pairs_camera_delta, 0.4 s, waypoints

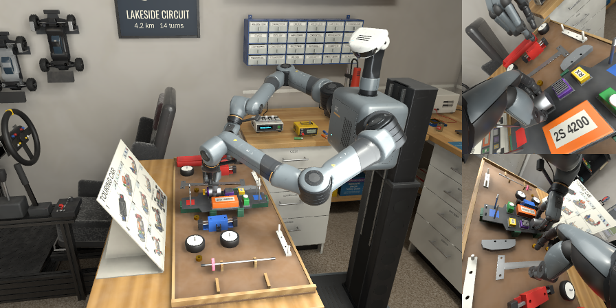R -1 9 1440, 0 91 41, -49 36 -79, 23, tips 17 19 124, 26 74 125, 6 44 75, -13 40 66. L -64 139 1308, -2 95 31, 15 31 -94, 29, tips 16 -25 123, 26 -70 124, 6 -70 124, -14 -42 56. Base. Camera 737, 1 -91 -41

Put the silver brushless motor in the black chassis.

R: position x=-1 y=+0 z=+0 grip=+1 thumb thumb_x=+0 thumb_y=+0 thumb_z=+0 index index_x=+0 index_y=+0 index_z=+0 middle middle_x=+0 middle_y=+0 middle_z=+0 ring ring_x=+0 ring_y=+1 ring_z=-1 | L: position x=+0 y=+2 z=+0 rotation rx=+0.1 ry=+0.1 rz=-0.1 grip=+4 thumb thumb_x=+0 thumb_y=+3 thumb_z=+0 index index_x=+0 index_y=-2 index_z=+0 middle middle_x=+0 middle_y=-1 middle_z=+0 ring ring_x=+0 ring_y=+0 ring_z=+0 | base forward=+0 left=+0 turn_left=+0.0
